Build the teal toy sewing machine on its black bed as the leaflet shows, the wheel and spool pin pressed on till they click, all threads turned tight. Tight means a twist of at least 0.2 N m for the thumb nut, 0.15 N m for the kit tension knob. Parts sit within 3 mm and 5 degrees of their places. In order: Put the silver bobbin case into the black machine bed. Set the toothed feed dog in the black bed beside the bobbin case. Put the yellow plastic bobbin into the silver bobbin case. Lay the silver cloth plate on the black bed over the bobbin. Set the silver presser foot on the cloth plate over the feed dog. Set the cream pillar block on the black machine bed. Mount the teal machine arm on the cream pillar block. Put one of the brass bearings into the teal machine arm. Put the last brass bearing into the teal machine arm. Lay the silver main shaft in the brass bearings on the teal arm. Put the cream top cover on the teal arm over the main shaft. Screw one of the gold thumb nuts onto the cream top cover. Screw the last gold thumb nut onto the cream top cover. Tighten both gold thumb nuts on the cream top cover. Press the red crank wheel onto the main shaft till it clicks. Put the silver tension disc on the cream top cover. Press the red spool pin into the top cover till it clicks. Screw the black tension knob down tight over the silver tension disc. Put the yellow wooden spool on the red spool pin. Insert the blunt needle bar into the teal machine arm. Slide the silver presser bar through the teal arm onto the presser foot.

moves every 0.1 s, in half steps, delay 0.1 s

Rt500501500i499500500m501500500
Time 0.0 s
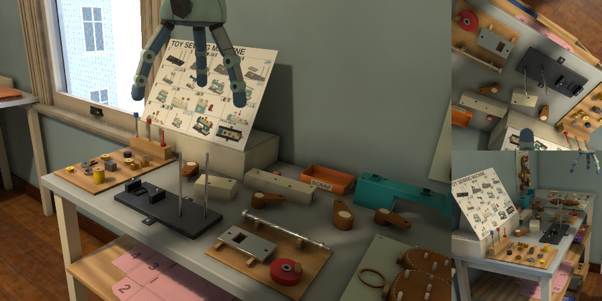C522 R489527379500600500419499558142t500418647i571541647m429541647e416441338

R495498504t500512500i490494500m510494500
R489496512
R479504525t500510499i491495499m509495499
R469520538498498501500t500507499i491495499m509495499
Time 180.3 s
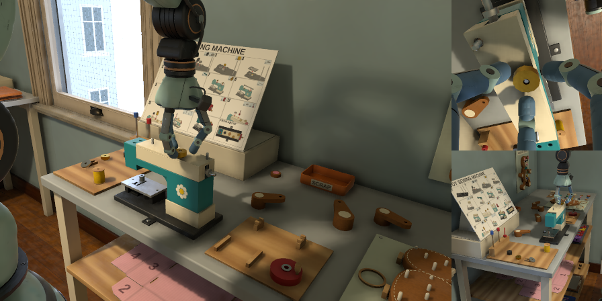C522 R479566417499600501405500469036t500474646i522512646m477513646e447444362

R500506500500398497500
R500504500502436499500
R500500500500476500500
hold
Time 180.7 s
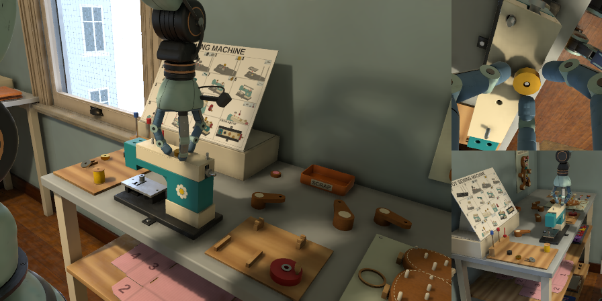C522 R480567417500600501431500428036t500474646i522512646m477513646e447445362

hold
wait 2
R500502500
R500504500
hold
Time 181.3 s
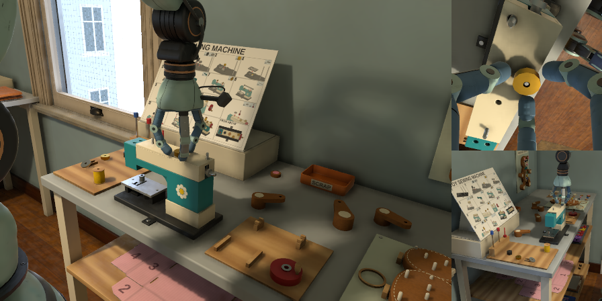C522 R480567417500600501431500428036t500474646i522512646m477513646e448445362

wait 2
Rt500504500i497498500m504498500
hold
Ri497498500m504498500
Rt500504500i496499500m504498500
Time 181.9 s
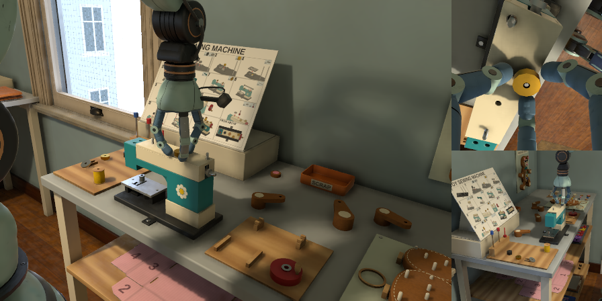C522 R480568417500600501431500428028t500478646i520511646m481511646e448445362

Ri497499500m504498500
Rt500499500i500501500m500499500
Rt500504498i494496497m507496496
Rt500512494i484491491m516491490
Rt500511495i486492493m514492492
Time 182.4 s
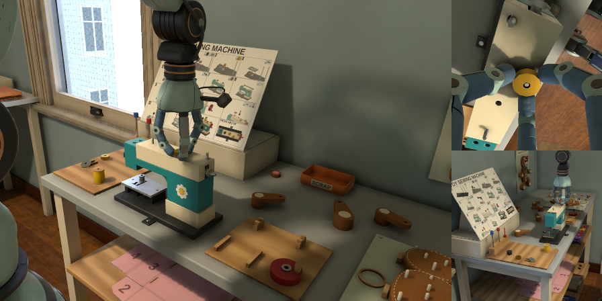C522 R479568417500600501431500428021t500481645i516509645m485509645e448445362

Rt500511495i486492492m515492492
Rt500512495i485491492m516491492
hold
R500498500500504500500
R500498500500508500500m515491491
R500498500500534500500
R500498500500574500500
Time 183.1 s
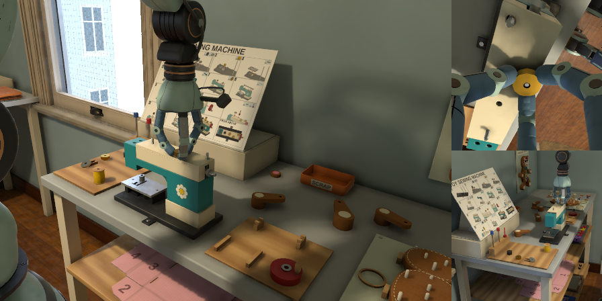C522 R479568417500600501427500432020t500481645i516509645m485509645e448445362

R500498500501602502500
R500498500501610502500t500513493i483492490m516490490
R500498500500610500500t500515492i480491488m518489488
R500498500498612501500t500517491i478489486m521487486
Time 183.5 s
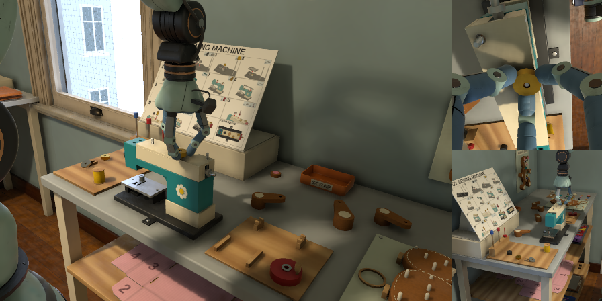C522 R480568417500600501400500498020t500481645i516509645m485509645e448445362

R499498498500610503500t500518491i477488486m522487485
R499498498501608502500
R499498498500610500500
R499498498500612500500
